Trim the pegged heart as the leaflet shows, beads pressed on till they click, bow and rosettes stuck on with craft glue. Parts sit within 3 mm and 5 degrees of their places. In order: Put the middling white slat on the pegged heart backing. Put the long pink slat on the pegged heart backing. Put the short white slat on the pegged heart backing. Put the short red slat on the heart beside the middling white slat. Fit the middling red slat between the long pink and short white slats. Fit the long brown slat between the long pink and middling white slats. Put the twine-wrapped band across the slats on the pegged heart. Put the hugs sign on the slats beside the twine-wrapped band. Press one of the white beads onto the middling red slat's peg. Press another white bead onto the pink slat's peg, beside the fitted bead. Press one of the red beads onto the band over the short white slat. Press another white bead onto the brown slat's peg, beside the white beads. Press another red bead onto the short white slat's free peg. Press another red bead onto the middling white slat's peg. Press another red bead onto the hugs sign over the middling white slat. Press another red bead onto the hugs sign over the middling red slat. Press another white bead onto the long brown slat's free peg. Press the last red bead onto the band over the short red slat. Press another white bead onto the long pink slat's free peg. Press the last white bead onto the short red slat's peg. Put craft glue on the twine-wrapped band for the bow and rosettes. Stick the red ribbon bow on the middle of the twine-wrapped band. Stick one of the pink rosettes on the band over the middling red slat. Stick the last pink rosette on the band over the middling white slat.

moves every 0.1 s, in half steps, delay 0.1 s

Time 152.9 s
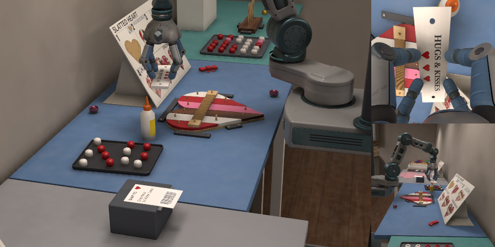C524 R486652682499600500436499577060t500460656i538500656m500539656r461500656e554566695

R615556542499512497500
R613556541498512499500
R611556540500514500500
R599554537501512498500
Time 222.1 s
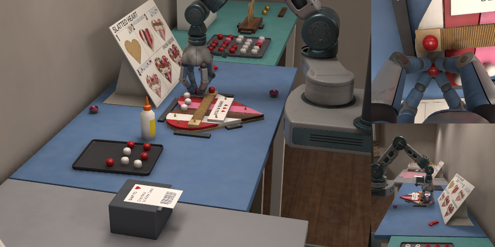C524 R508686733499600500410499456015t500483656i518500657m500517657r484500657e563575719

Rt500499500i501500500m500501500r499500500
Rt500497500i503500500m500503500r497500500
Rt500495499i505500499m500504499r496500499
hold
Rt500498500i502500500m500503500r496500500
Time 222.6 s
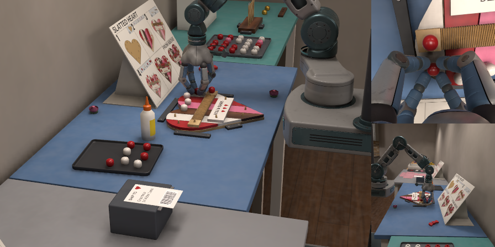C524 R508685733500600500410500456021t500480657i521500657m500520657r481500657e563575719

Rt500499501i501500501m500503501
R499498502t500499501i501500501r497500501
R500486500
R497472497t500494500i506500500m500506500r493500500
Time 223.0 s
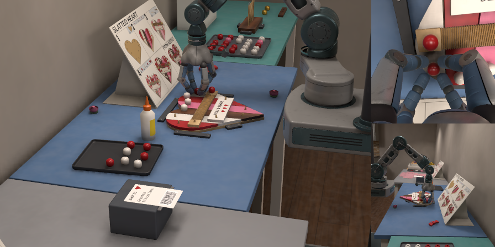C524 R508685733500600500410500456028t500477657i524500657m500523657r477500657e563575719

R488454482500498500500m500506500r494500500
R471440465500496500500
R450436437501492498500
R432440417501488498500
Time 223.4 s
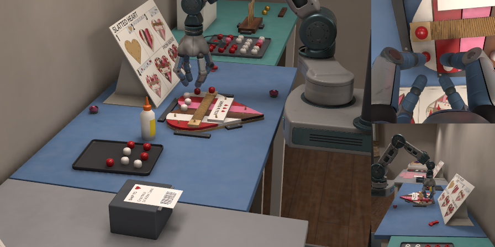C524 R504675728499600500411499454039t500471657i529500657m500529657r471500657e565572716

R424444405498486499500
R425446403498486499500e452508464
R425446403500486500500e451512461
R425448401500486500500
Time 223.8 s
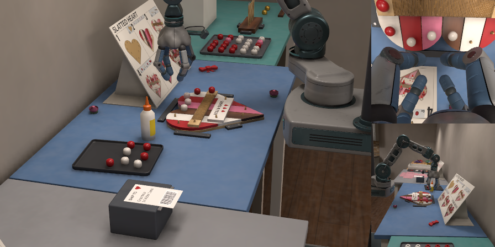C524 R489662709500600500416500446039t500471657i529500657m500529657r471500657e557572709

R425458397500486500500
R429468392500486500500
R434480385500486500500
R437490382499484502500
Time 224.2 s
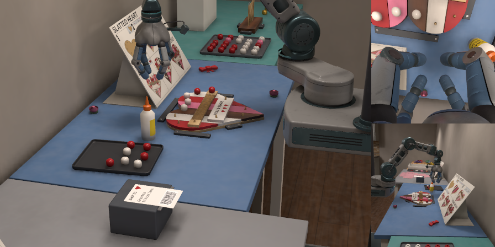C524 R473654687500600500422500437039t500471657i529500657m500529657r471500657e545574699

R442506380499484502500
R448520378500486500500e438536430
R455532376500486500500e441540427
R462542379499486502500e447542427
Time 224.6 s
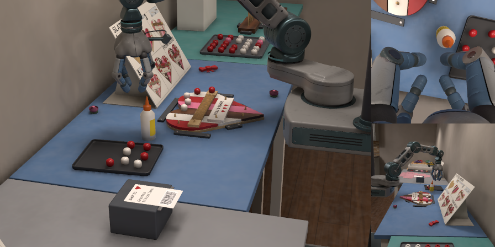C524 R462656661501600500429501429039t500471657i529500657m500529657r471500657e531580685

R468550382499486502500e454546428
R470556382499486502500
R471560383499486502500
R473560384499486502500
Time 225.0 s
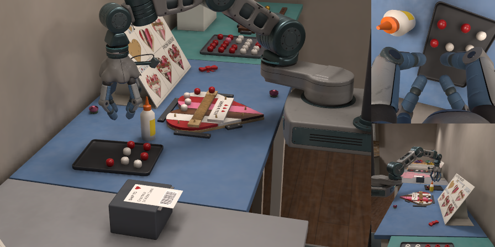C524 R455666636501600500437501422039t500471657i529500657m500529657r471500657e520590669

R476552398499488502500
R478544414499490502500
R485530440499494502500
R491518464499496502500
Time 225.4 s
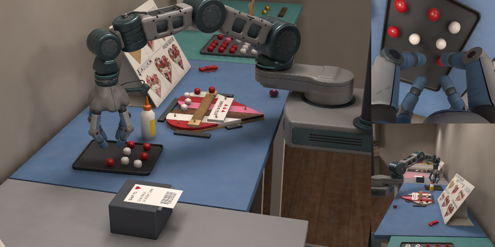C524 R450677616501600500444501417039t500471657i529500657m500529657r471500657e512600653

R495506485
R499502497
hold
R500500500
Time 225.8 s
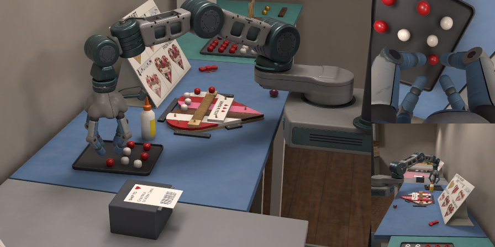C524 R449678613500600500444500417039t500471657i529500657m500529657r471500657e511603649

R500500500
R500508500t500504500i495500500m500495500r505500500
R500518500
R497530501m500495500
R497538501t500500501i499500499m500498499r501500499
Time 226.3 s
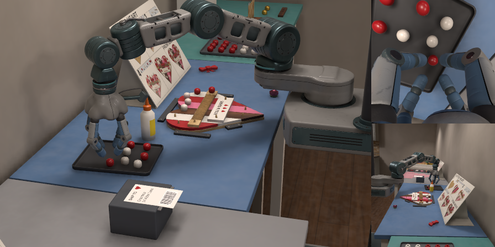C524 R449680613500600500444500417034t500474657i526500657m500526658r474500657e510603649

R500540500t500503499i494500498m500494498r506500498
R500532500t500502500i498500500m500499500r502500500
R500520500t500503499i496500499m500496499r504500499
Rt500505498i493500497m500492497r508500497
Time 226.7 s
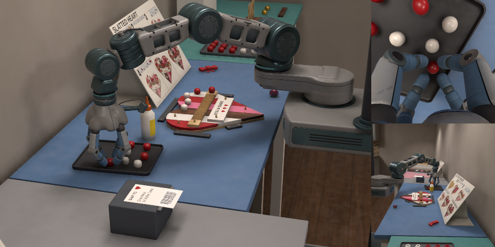C524 R449688613500600500445500417027t500476657i522500656m500522656r478500656e509606648

Rt500501500i499500500m500499500r501500500
Rt500503499i496500498m500495498r505500498
Rt500503499i494500498m500494498r506500498
R500500500t500506498i491500496m500491496r509500496
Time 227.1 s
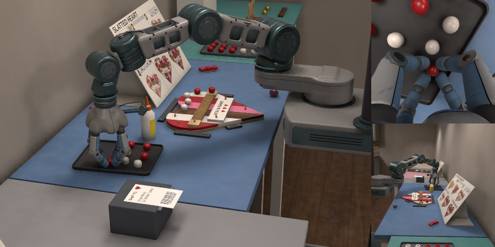C524 R449689613500600500444500417021t500479656i520500656m500519656r481500656e509607648

Rt500505498i491500496
Rr508500496
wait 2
R500486500e503500503
R504472501500502500500e508492507
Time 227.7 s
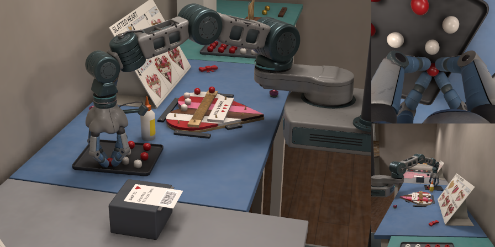C524 R449689613500600500444500417017t500481655i518500655m500517655r483500655e509607648

R520456510500506500500
R542450519500514500500
R577462533500526500500
R606482547500536500500
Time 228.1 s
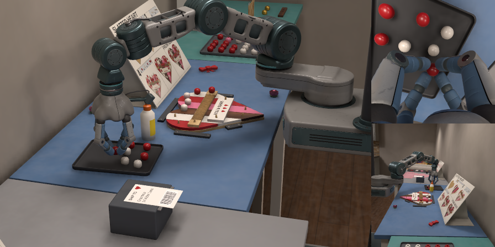C524 R455680615499600500438500421017t500481655i518500655m500517655r483500655e513601652

R620494555501540498500
R621496557499542497500
R614498569499544497500
R601498586499546497500
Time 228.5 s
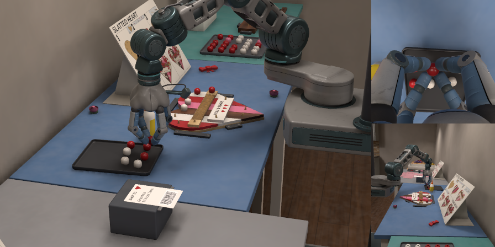C524 R479679627499600500418499442017t500481655i518500655m500517655r483500655e531587664

R579498605501548498500
R554498618501550498500e561472574
R529500628499548497500
R507500634499546497500t500503498
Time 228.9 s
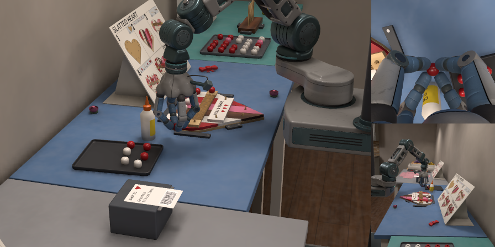C524 R494678649498600500403498474017t500481655i518500655m500517655r483500655e546577679

R490500634501542498500
R483500629501540498500
R484500616501536498500
R487506596501530498500
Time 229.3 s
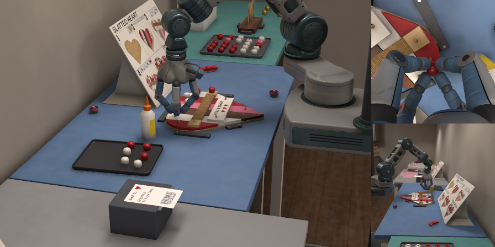C524 R492678676499600500400499504017t500481655i518500655m500517655r483500655e551575693

R490516556500518500500
R495522524
R500516504
hold
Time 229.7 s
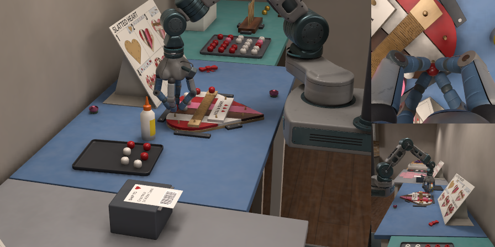C524 R491681687500600499401500515017t500481655i518500655m500517655r483500655e550576699

R500500500502500501500
hold
Rt500503499
hold
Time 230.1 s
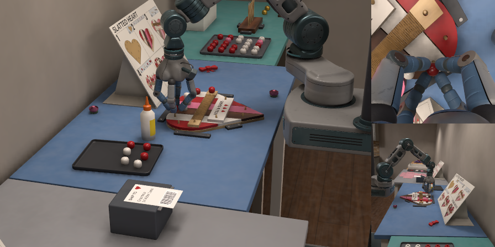C524 R491682687500600500401500515017t500481655i518500655m500517655r483500655e550576698

R498504499
R496508499
R498510499
R500510500
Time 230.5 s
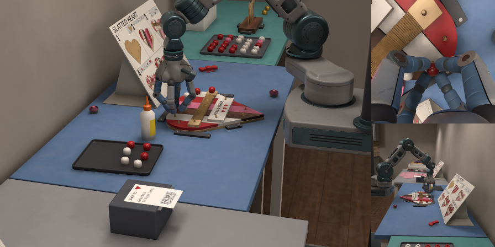C524 R490683686500600500401500515017t500481655i518500655m500517655r483500655e549577698

R502510501
Re502508501
hold
R498500499
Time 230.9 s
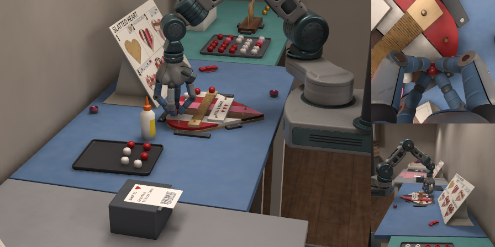C524 R490685686500600500401500515017t500481655i518500655m500517655r483500655e548578698

R498500499
hold
Rt500505498i489500495m500490495r510500495
R499508502t500507497i487500493m500488493r513500493
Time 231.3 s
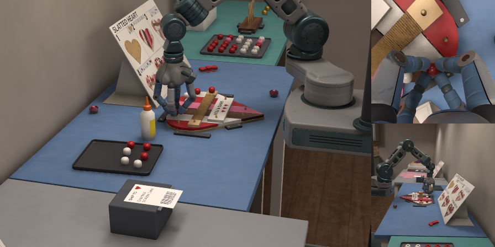C524 R490684686500600500401500515017t500481655i518500655m500517655r483500655e549578698

R499514502i486500493m500487493
R499516502
R499516502
hold
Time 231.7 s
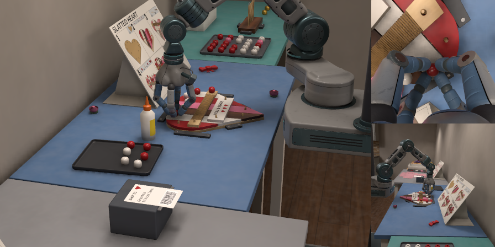C524 R490686687499600500401499515016t500481655i517500655m500516654r483500655e548579698

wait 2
R500504500
R500498500t500505498i490500495m500491495r510500495
R499496502t500502499i496500498m500497498r503500498
R499496502t500499500i501500500m500501500r499500500
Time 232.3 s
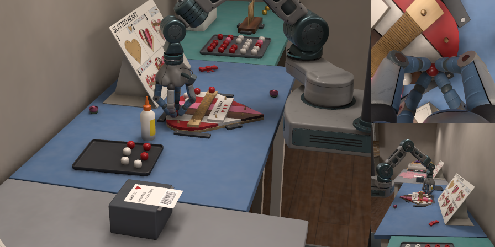C524 R490686687500600500401500515016t500481655i518500655m500516655r483500655e548579698

R499486502
R501472496
R508462475500492500500t500498500i502500500m500502500r498500500
R514460448500482500500t500494501i507500501m500508501r493500501
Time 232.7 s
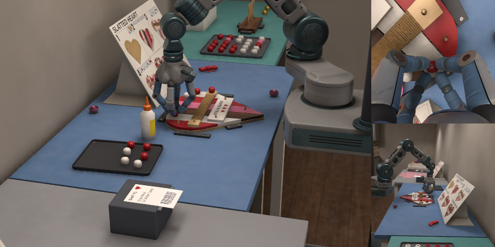C524 R490683687499600500401499515018t500480655i519500655m500517655r482500655e549577698

R522474412501470498500t500493502i508500502m500510502r491500502
R528490386501462498500t500494502i508500502m500509502r492500502
R530500372500456500500t500496501m500506502r494500502
R529500369500454500500
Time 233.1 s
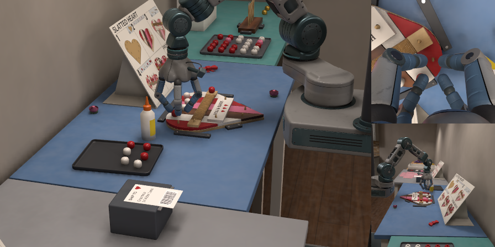C524 R494677670500600500400500496033t500473657i526500656m500526656r474500656e552574692

R513502370498452499500t500498500i502500501m500502501e483516439
R490502375499450497500
R445504405500454500500m500501500
R405504436500460500500
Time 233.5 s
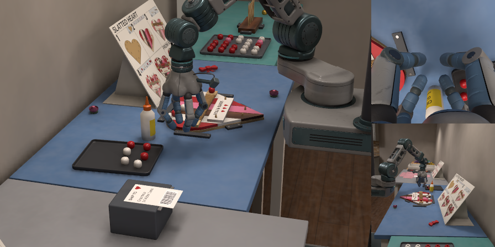C524 R497677643500600500408500462039t500471657i529500657m500529657r471500657e548577679

R393504472498472499500
R406504499497484501500
R432502509499492502500
R458500509499496502500
